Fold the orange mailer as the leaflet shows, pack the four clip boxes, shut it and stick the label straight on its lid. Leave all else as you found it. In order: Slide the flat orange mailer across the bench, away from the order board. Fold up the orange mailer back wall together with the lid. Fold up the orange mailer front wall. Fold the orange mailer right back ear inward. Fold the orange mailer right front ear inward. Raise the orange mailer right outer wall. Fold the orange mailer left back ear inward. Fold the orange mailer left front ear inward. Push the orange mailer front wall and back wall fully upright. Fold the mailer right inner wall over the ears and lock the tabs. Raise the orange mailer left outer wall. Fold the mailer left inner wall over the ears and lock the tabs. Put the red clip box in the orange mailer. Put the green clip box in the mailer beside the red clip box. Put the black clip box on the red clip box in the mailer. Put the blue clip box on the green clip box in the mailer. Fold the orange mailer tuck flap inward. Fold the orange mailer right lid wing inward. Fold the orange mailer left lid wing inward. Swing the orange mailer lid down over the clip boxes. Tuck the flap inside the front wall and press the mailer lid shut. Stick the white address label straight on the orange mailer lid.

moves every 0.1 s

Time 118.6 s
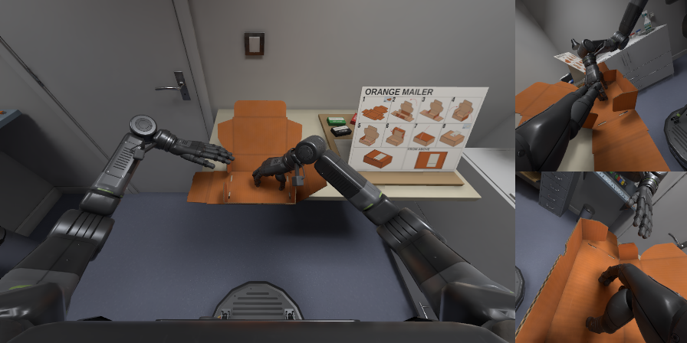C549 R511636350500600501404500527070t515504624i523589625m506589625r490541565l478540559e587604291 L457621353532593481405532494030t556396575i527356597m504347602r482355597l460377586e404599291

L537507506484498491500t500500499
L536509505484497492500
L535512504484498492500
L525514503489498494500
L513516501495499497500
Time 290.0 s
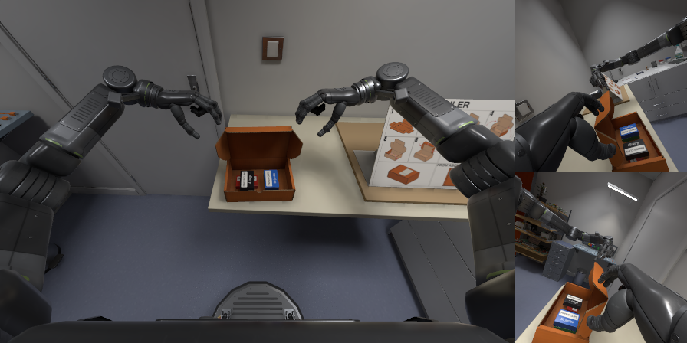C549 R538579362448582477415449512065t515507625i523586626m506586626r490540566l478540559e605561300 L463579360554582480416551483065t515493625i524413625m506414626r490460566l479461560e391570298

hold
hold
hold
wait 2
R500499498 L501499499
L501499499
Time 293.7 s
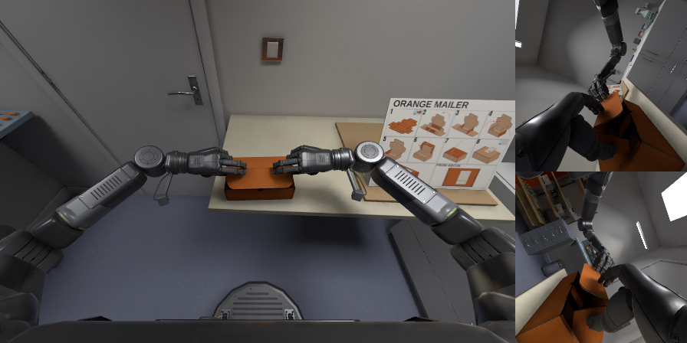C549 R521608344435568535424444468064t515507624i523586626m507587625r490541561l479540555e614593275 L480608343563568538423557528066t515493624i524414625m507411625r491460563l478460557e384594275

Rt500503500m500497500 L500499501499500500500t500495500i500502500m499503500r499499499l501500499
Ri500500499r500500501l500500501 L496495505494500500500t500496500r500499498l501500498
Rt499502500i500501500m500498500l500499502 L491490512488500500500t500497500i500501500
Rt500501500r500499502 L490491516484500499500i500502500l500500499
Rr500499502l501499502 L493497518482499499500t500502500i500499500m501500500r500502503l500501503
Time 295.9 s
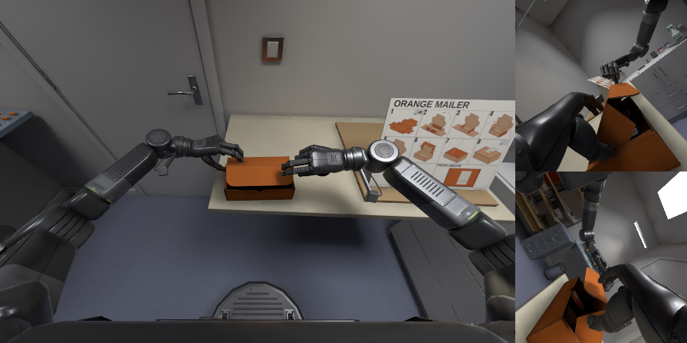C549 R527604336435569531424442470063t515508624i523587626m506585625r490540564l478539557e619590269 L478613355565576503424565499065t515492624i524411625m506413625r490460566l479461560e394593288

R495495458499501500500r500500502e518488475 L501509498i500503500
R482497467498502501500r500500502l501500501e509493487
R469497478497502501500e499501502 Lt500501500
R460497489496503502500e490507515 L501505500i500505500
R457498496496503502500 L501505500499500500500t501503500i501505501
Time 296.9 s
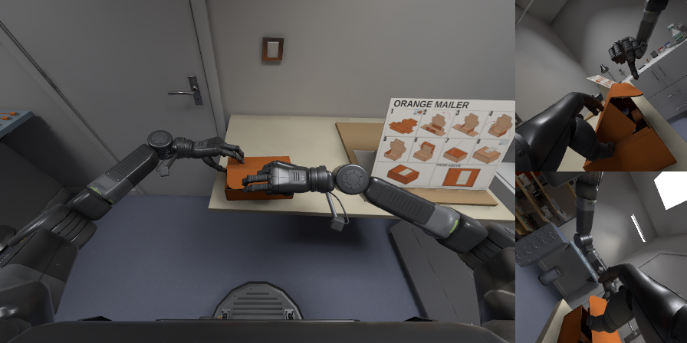C549 R500602322435570529424438482064t515507624i523587626m506587625r490540566l479539559e615590276 L478614355564576502424564498063t515491624i524412626m506413625r490460566l479461560e395593289

hold
Lt501506501
hold
hold
Lt501507500i500505500
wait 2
R497501507 Lt501508499
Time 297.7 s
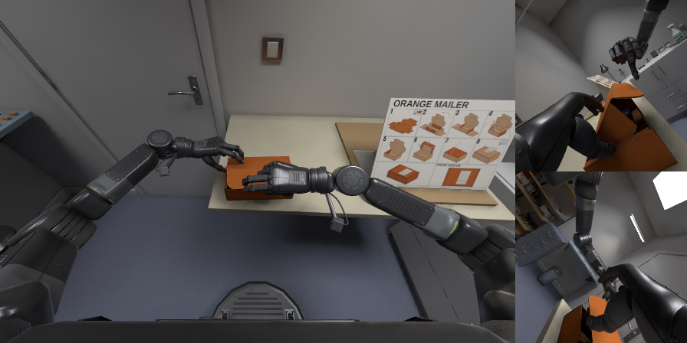C549 R500602322435570530424437482064t515507624i523587626m506587625r490540566l479539559e615591275 L478614355564577502423564498063t515491625i524414626m506413625r490460566l479461560e394593289

R494502513 Li499504500
R493503516
R494503516 Lt501508499i500503499
R497504514e493501508
R499505512e495501505
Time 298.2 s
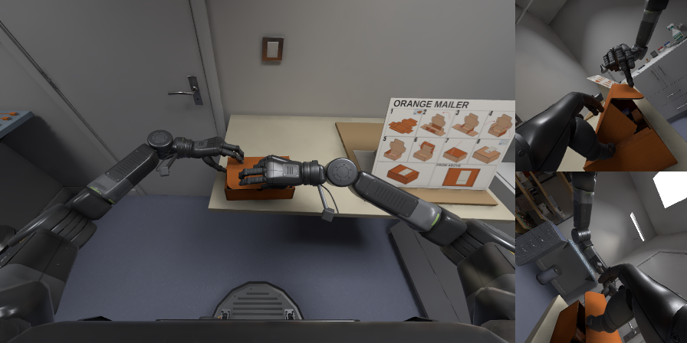C549 R497604328435570530424437482064t515507624i523587626m506587625r490540566l479539559e610593280 L478614355564577502423564498063t515492624i523415625m506413625r490460566l479461560e395593289

R500507512 Li500502500
R500507511 Lt500509500
R500507510t498499500 Li500501501
R500507509
R499507509
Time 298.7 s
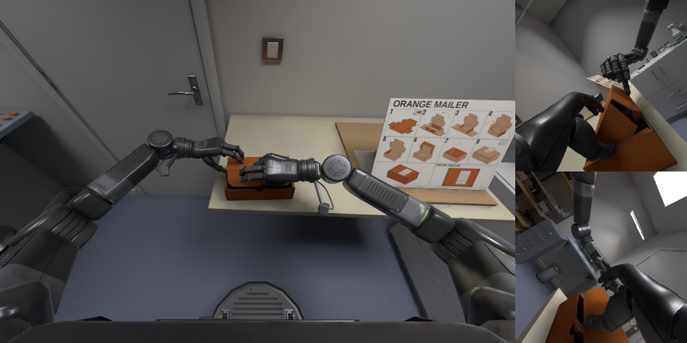C549 R497608335435570530424437482063t516508624i523587626m506587625r490540566l479539559e607596281 L478614355564577502423564498063t515492624i523415626m506413625r490460566l479461560e395593289

R499506508t498498500 L501506499500501501500i501500500
R500504505 L502506500500501505500
Rt497498500 L504507500500501509500t501510500i501499500
Rt497497500 L505507500500500511500t501510499
L504508499499500512500
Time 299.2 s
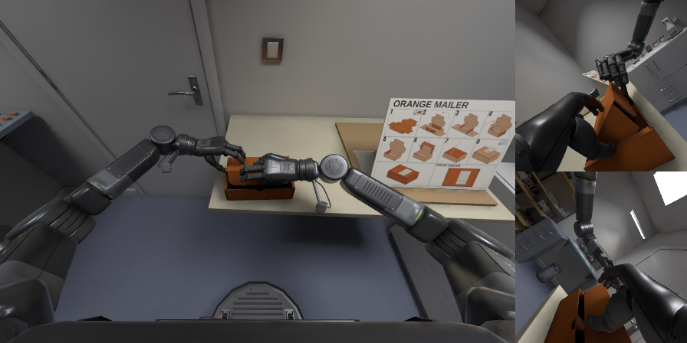C549 R497610336435570530424437482064t516508624i523587626m506587625r490540566l479539559e606597281 L479614356557582502418558498064t516492625i524413625m506413625r490460566l479461560e395590291

Rt496498500 L503508499499500513500t499510499
L502506499500500512500
Rt495499500 L500505499500500508500
Rt495500500 Lt500499500i500504500
Rt495501500 L500502499t500493501
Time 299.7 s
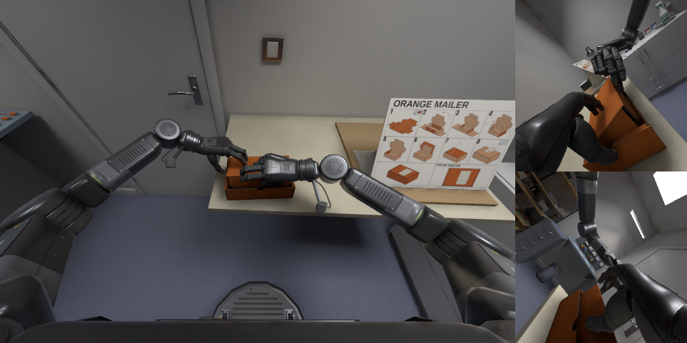C549 R497610336435570530424437483067t516505625i523587626m506587625r490540566l479539559e606597281 L479616356543590501410543498074t515501624i524410625m506413625r490460566l479461560e394586294

Rt494502500 Lt500493501i500506500
R500498499t494503499 Lt500495500
R501498494 L499501499500500506500i500506500e498491504
R503496487501499500500 L498501499500500511500i500507500
R509494482 L497500499500499513500
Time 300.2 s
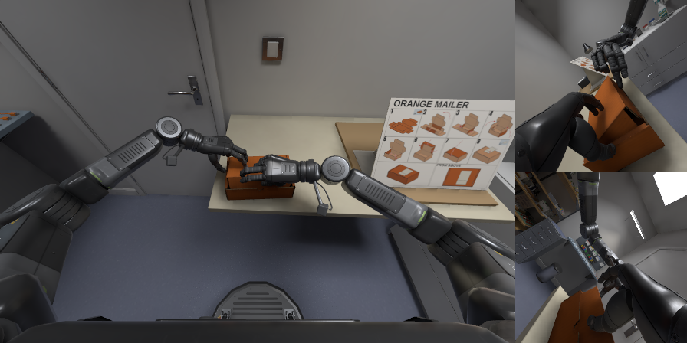C549 R497609335435570530424437482064t513507624i523587626m506587625r490540566l479539559e607597280 L479616355539592501408539497066t515493624i524411625m506413625r490460566l479461560e394583295

R514491479500499500500t501500500 L498500498500499513500i499507500
R518489478t504500501 L497501496500499514500i499507500
R518489479 L498502495500500514500
R512493487t502500500 L498503494500500513500
R504497495 L499504493500500512500
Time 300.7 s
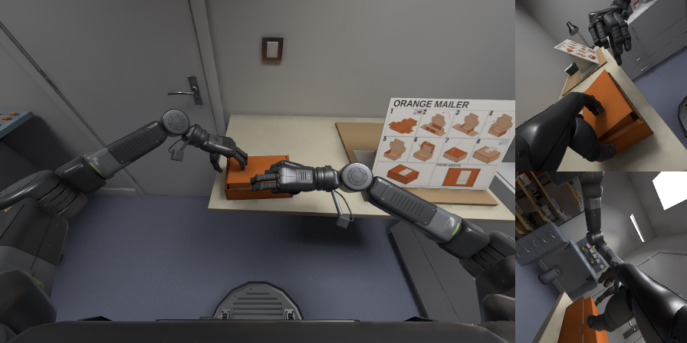C549 R505605325435570529424437482064t514508625i523587626m506587625r490540566l479539559e616593272 L477617354515599501401515496064t515493624i523415625m506413625r490460566l479461560e394576299

L499505493499500511500i501504501
L499505494499500509500i501503501
L500505495500500506500i501502500
L500505495500501504500i501500500
L500504496500501503500
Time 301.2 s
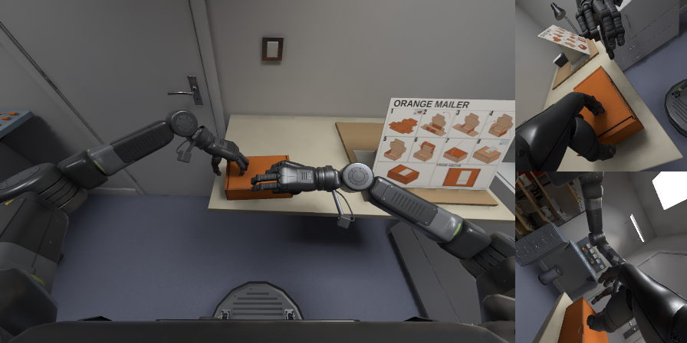C549 R505605325435570529425437481064t515508624i523587626m506587625r490540566l479539559e616593271 L476620352502600500400502495063t515493624i523417625m506413625r490460566l479461560e396574300

Li501498500
Li500497500m501500501
Li500497500
hold
Lm501500501
R500499498
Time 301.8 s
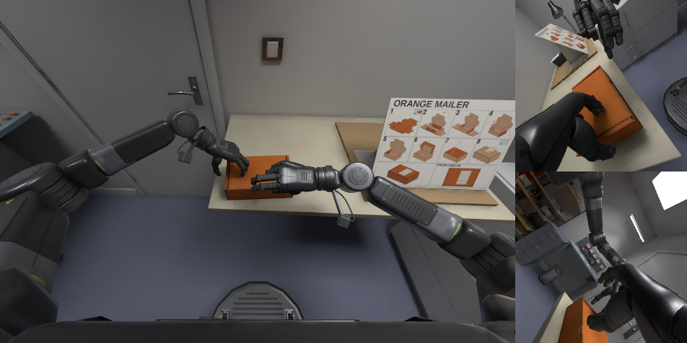C549 R505605325435570529425437481064t515508624i523587626m506587625r490540566l479539559e616593272 L476620352500600501400500496064t515493624i524414626m506413625r490460566l479461560e396574301

hold
Lm502500501
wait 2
R506499507506502495500 L500489498
R512500515512505491500e509482504 L500477498e498487503
R514500518515507489500e510480503 L500468500m499500500
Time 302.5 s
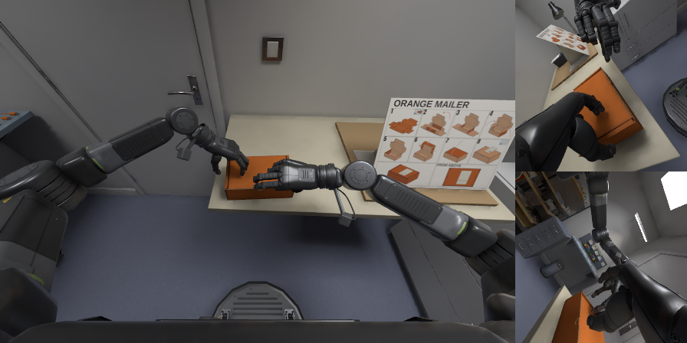C549 R507605327438571534421442480064t515508624i523587626m506587625r490540566l479539559e618589272 L476617351500600500400500496064t515493624i524414626m508413626r490460566l479461560e396571301

R515501518515507489500e508483502 L500470499
R515501518515506489500e507485501 L500481498m499500499
R515501518515507489500
R515500519515508490500
R516501519514508490500
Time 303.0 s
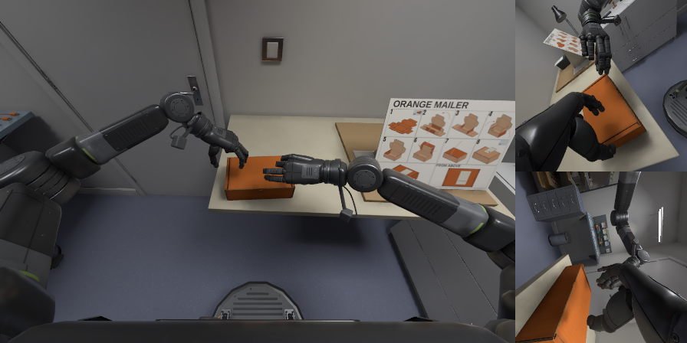C549 R516606338459568560409465478064t515507624i523587626m506587625r490540566l479539559e621582273 L476608351500600500400500496064t515493624i524414626m507413625r490460566l479461560e395568302

R521501518512511492500 L500499499
R525500517509515494500
R528499513505517499500
R528498510501518503500
R526497505497518506500
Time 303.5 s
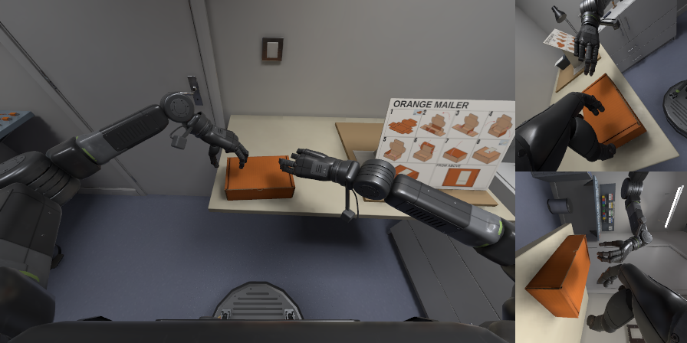C549 R529606348482561577403476496064t515507624i523587626m506587625r490540566l479539559e624584265 L476608351500600500400500496064t515493624i524414626m507413625r490460566l479461560e395568302

R524496502495517508500
R522496500493515510500
R520496499493514511500
R519495498492514511500
R518496497492514511500
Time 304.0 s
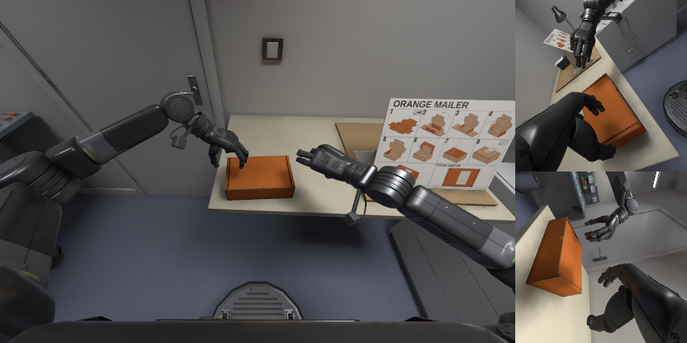C549 R543605348493568573413460529064t515507624i523587626m506587625r490540566l479539559e625588256 L476608351500600500400500496064t515493624i524414626m507413625r490460566l479461560e395568302

R518496496491513512500
R517496495491512512500
R517495495491512512500
R516495495491512512500
R516496495491512512500
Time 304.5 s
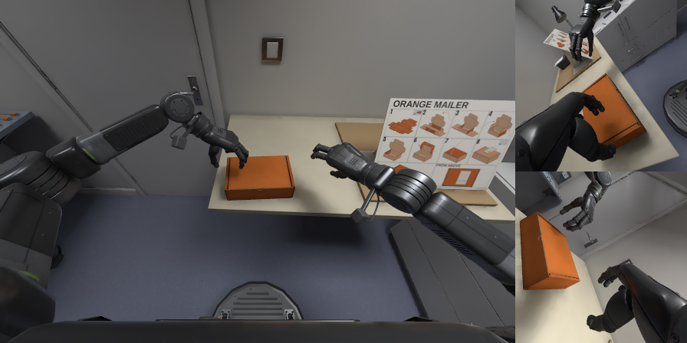C549 R552603346492578562433450554064t515507624i523587626m506587625r490540566l479539559e626589248 L476608351500600500400500496064t515493624i524414626m507413625r490460566l479461560e395568302

R516496495492512512500
R517496495492512512500
R516496495491512513500
R517496495491512513500
R517496495491512512500
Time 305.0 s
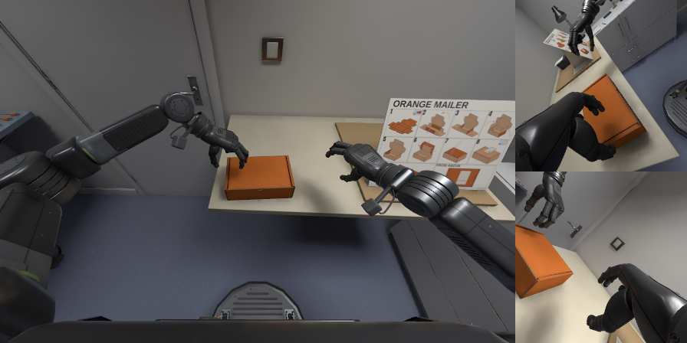C549 R560602344486584553457447573064t515507624i523587626m506587625r490540566l479539559e627589241 L476608351500600500400500496064t515493624i524414626m507413625r490460566l479461560e395568302

R517496496491512512500
R516497496491512512500
R516497495491512512500e498505491
R515496495492511511500e498505491
R510497497495507507500
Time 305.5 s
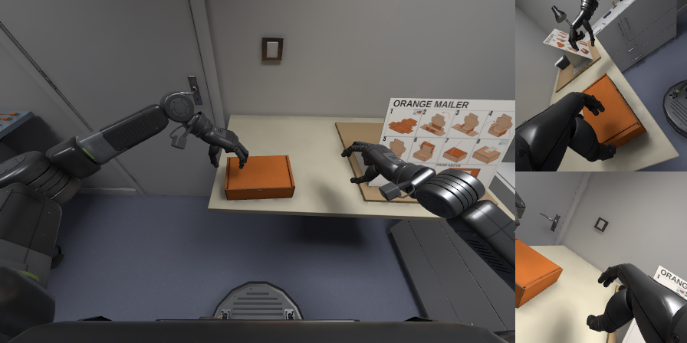C549 R569601341477587543486453587064t515507624i523587626m506587625r490540566l479539559e626591236 L476608351500600500400500496064t515493624i524414626m507413625r490460566l479461560e395568302

hold
hold
R499499499500500500500
hold
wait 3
B503500503
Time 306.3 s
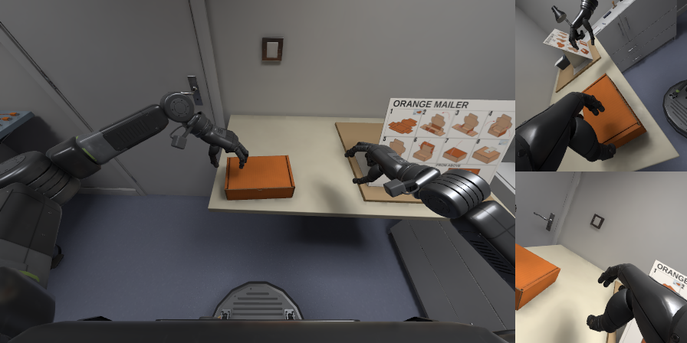C549 R570600340474587541492456589064t515507624i523587626m506587625r490540566l479539559e626591235 L476608351500600500400500496064t515493624i524414626m507413625r490460566l479461560e395568302

B511500511
B522501523
B534502534
B544503544
B553504552
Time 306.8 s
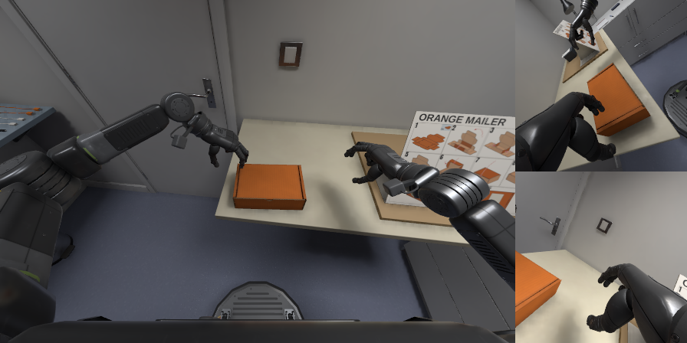C549 R570600341474587542492455589064t515507624i523587626m506587625r490540566l479539559e625591243 L476608352500600501400500496064t515493624i524414626m507413625r490460566l479461560e394568305

B558505557
B559505559
B559506560
R498498498 B556505558
B550504551
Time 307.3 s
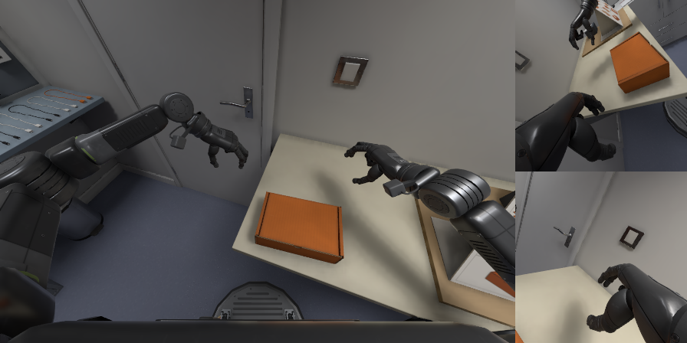C549 R570601340475588541491456589064t515507624i523587626m506587625r490540566l479539559e626591235 L476608351500600500400500496064t515493624i524414626m507413625r490460566l479461560e394568301

B543503543
B534503534
B522502523
B510500511
hold
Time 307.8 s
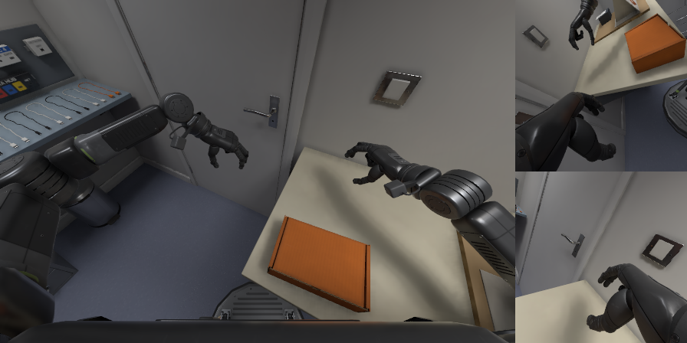C550 R570601339475588541491456589064t515507624i523587626m506587625r490540566l479539559e626591233 L476609350500600500400500496064t515493624i524414626m507413625r490460566l479461560e395567300

hold
hold
hold
hold
hold
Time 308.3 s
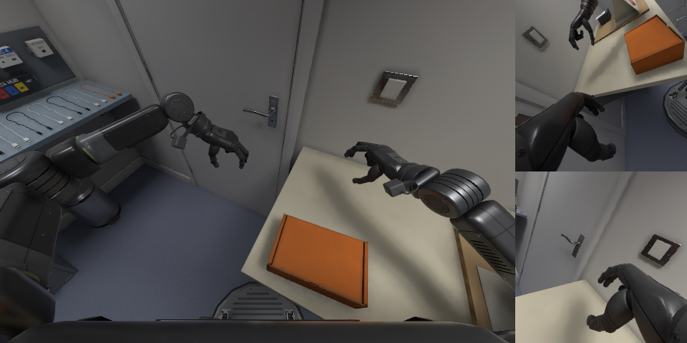C549 R570600341475588541491456589064t515507624i523587626m506587625r490540566l479539559e626591235 L476608351500600500400500496064t515493624i524414626m507413625r490460566l479461560e395568302

hold
hold
R521495495505506501500t500502500i500499500m500498500
R543492491510512501500t500508500i500494500m500493500
R553492488512515500500t500512500i500489500m500488500
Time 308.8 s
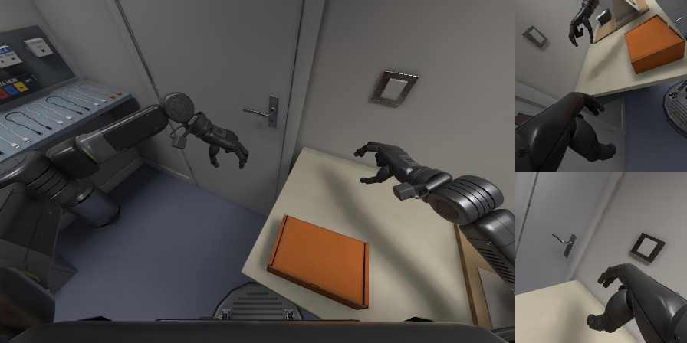C549 R576599340476585546497452587062t515509624i523586626m506585625r490540566l479539559e624593227 L476608351500600500400500496064t515493624i524414626m507413625r490460566l479461560e395568302

R554492489512515500500t500512500i500489500m500488500
R554491490512515499500t500510500i500488500m500489500
R553491491511515498500t500502500i500494500m500495500
R551490492510516497500t500502500i500495500m500496500
R551488493509517497500t500499500i500498500m500499500
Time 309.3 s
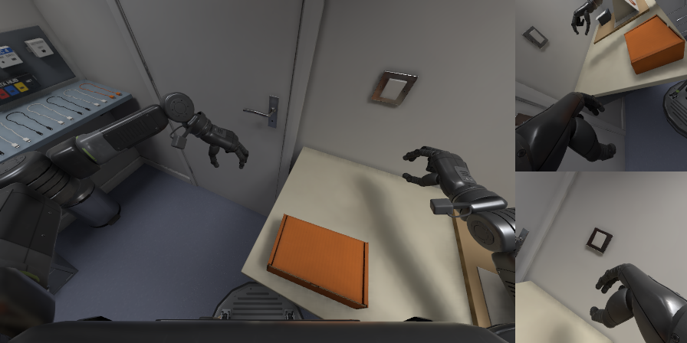C549 R608594335495572569519433572033t515522624i523570626m506570626r490540566l479539559e613602211 L476608351500600500400500496064t515493624i524414626m507413625r490460566l479461560e395568302

R550486493508517496500t501507499i500495499m500496499r500500499
R549485494507518496500t500502500i500499500m500499500r500499500
R549484495506518495500t500504499i500498499m500498499r500500499
R547483496506518495500t500500501i500502500m500501500r500500501
R546483497505519495500r500501500
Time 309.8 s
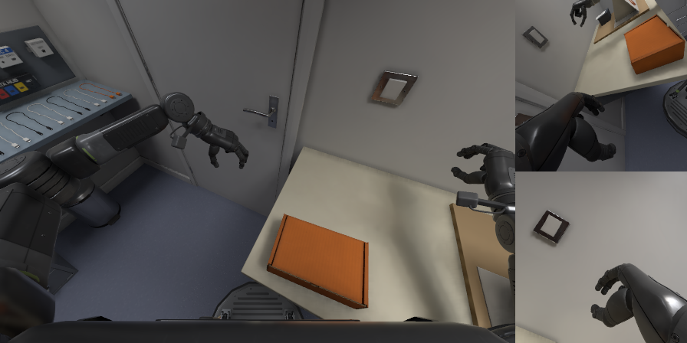C549 R635586332523563575534423554026t515526624i523567625m506567625r490540566l479539559e605611214 L476608351500600500400500496064t515493624i524414626m507413625r490460566l479461560e395568302

R545482498504519495500
R545481499502519495500
R544481498502519495500
R542482498502519496500r500499500e499505534
R542484497501519496500
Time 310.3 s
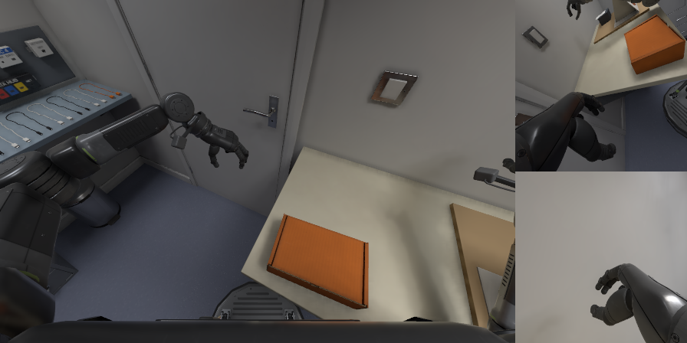C549 R661577330552556565543418537028t515526625i523569625m506568625r490541566l479539559e603617231 L476608351500600500400500496064t515493624i524414626m507413625r490460566l479461560e395568302

R541487495500519495500
R539492494500519496500
R538497492500520496500
R538500489500520496500
R535506486500519497500
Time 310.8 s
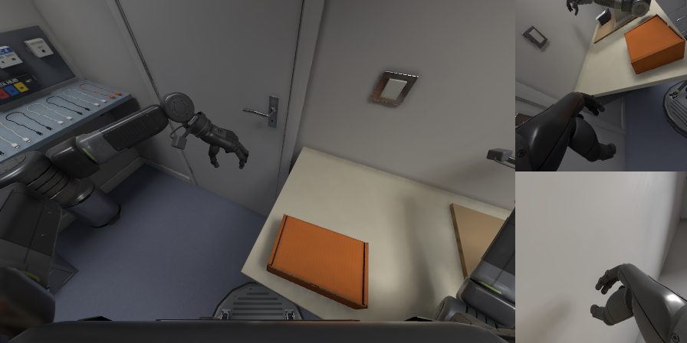C549 R683574326574552542548415521028t515526625i523569625m506568625r490540566l479539559e600618249 L476608351500600500400500496064t515493624i524414626m507413625r490460566l479461560e395568302

R534511484500519497500e487502529
R532518481499520498500e485502528
R531523478499520498500
R528530475499519498500
R525536473499518499500
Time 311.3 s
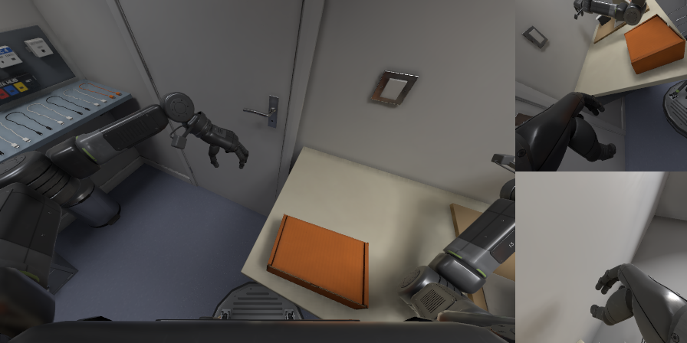C549 R701585314586549513549413505028t515526625i523569625m506568625r490540566l479539559e592619263 L476608351500600500400500496064t515493624i524414626m507413625r490460566l479461560e395568302

R522539472499517500500e492500511
R520540472499516500500e501499501
R520540470499516500500e508497495
R520540471499516500500
R520539471499516500500
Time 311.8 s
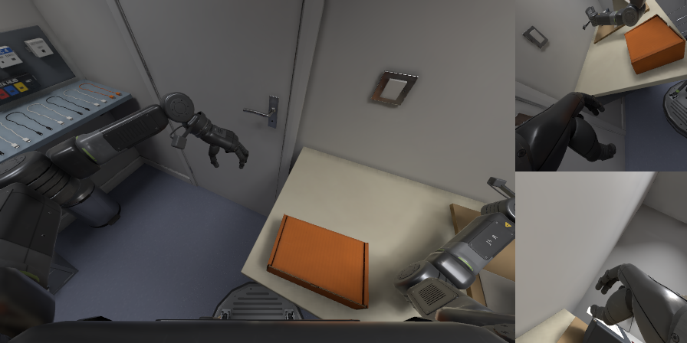C549 R711605300586550490550413493028t515526625i523569625m506568625r490540566l479539559e593617265 L476608351500600500400500496064t515493624i524414626m507413625r490460566l479461560e395568302

R519537473500515500500
R511522483500510500500
hold
hold
R498498499
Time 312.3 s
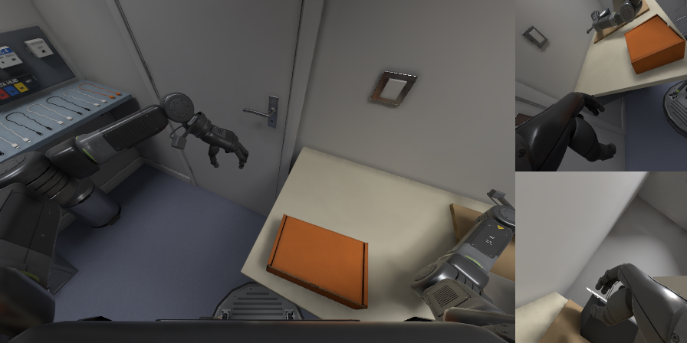C549 R717618291583550474547413485028t515526625i523569625m506568625r490540566l479539559e599614264 L476608351500600500400500496064t515493624i524414626m507413625r490460566l479461560e394568302

R500499499
R507499497
R513498496
R515498495
R514498495
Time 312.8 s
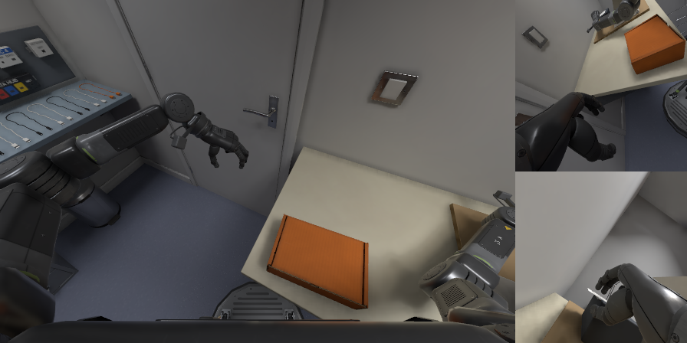C549 R721618290583550475548413485028t515526625i523569625m506568625r490540566l479539559e603611264 L476608351500600500400500496064t515493624i524414626m507413625r490460566l479461560e395568302

R513498495
R512498495
R511498496
R510498496
R506498497t500500499
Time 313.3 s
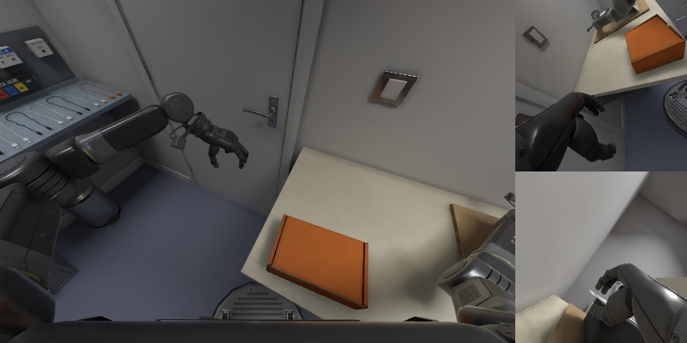C549 R729618288583550475548413485028t515526625i523569625m506568625r490540566l479539559e609605263 L476608351500600500400500496064t515493624i524414626m507413625r490460566l479461560e395568302

R502498498
hold
hold
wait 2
R498498499
hold
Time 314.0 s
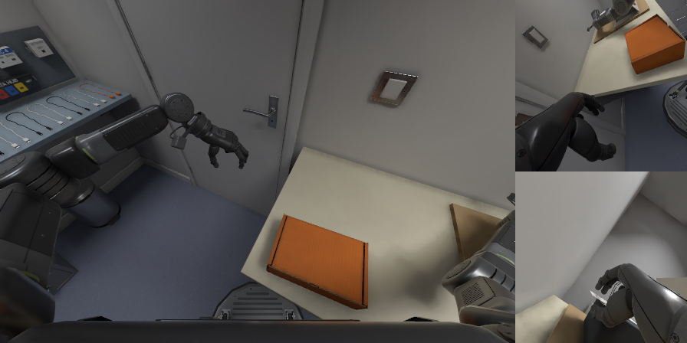C549 R729618288583550475548413485028t515526624i523569625m506568625r490540566l479539559e610605263 L476608351500600500400500496064t515493624i524414626m507413625r490460566l479461560e395568302

R498498499
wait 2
Rt500502500i500498500m500498500
Rt500504500i500496500m500496500
Ri500496500m500496500
Rt500503500i500496500m500496500
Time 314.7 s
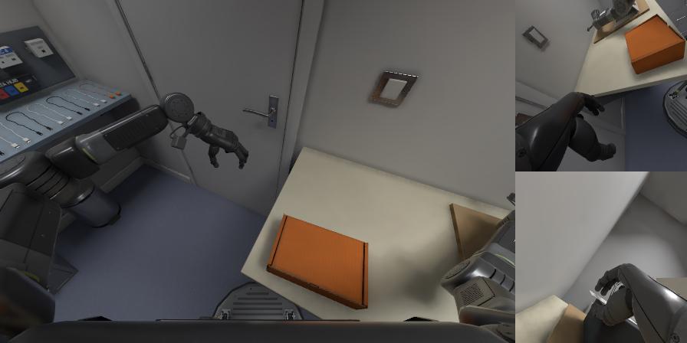C549 R729618288583550475548413485020t515529624i523565625m506564625r490540566l479539559e609605263 L476608351500600500400500496064t515493624i524414626m507413625r490460566l479461560e395568302

Rt500503500i500496500m500496500
Rt500503500i500496500m500496500
Rt500503500i500495500m500495500
Rt499503500i500495500m500495500
Rt499498500i500495500m500495500
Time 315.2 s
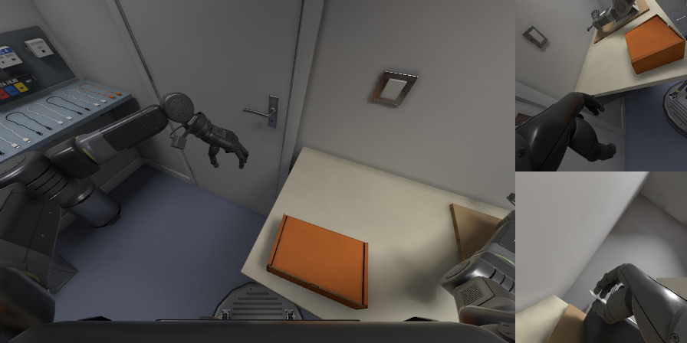C549 R729618288583550475548413485011t515532624i524558625m506558625r490540566l479539559e609605263 L476608351500600500400500496064t515493624i524414626m507413625r490460566l479461560e395568302

Ri500495500m500495500
Rt500498500i500495500m500495500
Ri500495500m500500499
Rt500505499i499499499m500498499
Rt501509498i499498498m500497498r500500498l500500498
